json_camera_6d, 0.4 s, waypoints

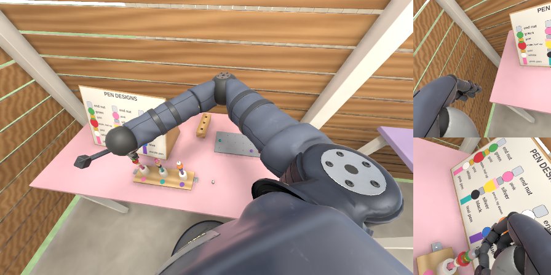R -278 68 536, -1 62 79, -59 -64 50, 0, tips 16 42 105, 20 50 107, 7 45 62, -10 43 56, -22 42 51. L -514 70 175, 0 62 79, 56 65 -51, 96, tips 15 12 123, 21 -106 124, 4 -106 125, -13 -107 122, -28 -104 102. Base. Head -34 52. Camera 623, 0 -62 -79
{"right": {"position": [-0.278, 0.068, 0.536], "rotation": [-0.810, 0.459, -0.365, -0.586, -0.641, 0.495], "gripper": 0.000, "thumb": [0.016, 0.042, 0.105], "index": [0.020, 0.050, 0.107], "middle": [0.007, 0.045, 0.062], "ring": [-0.010, 0.043, 0.056], "little": [-0.022, 0.042, 0.051]}, "left": {"position": [-0.514, 0.070, 0.175], "rotation": [0.828, -0.442, 0.346, 0.561, 0.650, -0.512], "gripper": 0.096, "thumb": [0.015, 0.012, 0.123], "index": [0.021, -0.106, 0.124], "middle": [0.004, -0.106, 0.125], "ring": [-0.013, -0.107, 0.122], "little": [-0.028, -0.104, 0.102]}, "base": [0.000, 0.000, 0.000], "head": [-0.595, 0.904]}

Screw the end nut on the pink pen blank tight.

{"right": {"position": [-0.281, 0.071, 0.535], "rotation": [-0.719, 0.548, -0.428, -0.695, -0.567, 0.442], "gripper": 0.004, "thumb": [0.017, 0.031, 0.107], "index": [0.018, 0.064, 0.108], "middle": [0.007, 0.043, 0.072], "ring": [-0.010, 0.041, 0.062], "little": [-0.021, 0.040, 0.057]}, "left": {"position": [-0.514, 0.071, 0.175], "rotation": [0.828, -0.442, 0.346, 0.561, 0.650, -0.512], "gripper": 0.096, "thumb": [0.015, 0.012, 0.123], "index": [0.021, -0.106, 0.124], "middle": [0.004, -0.106, 0.125], "ring": [-0.013, -0.107, 0.122], "little": [-0.028, -0.104, 0.102]}, "base": [0.000, 0.000, 0.000], "head": [-0.595, 0.904]}
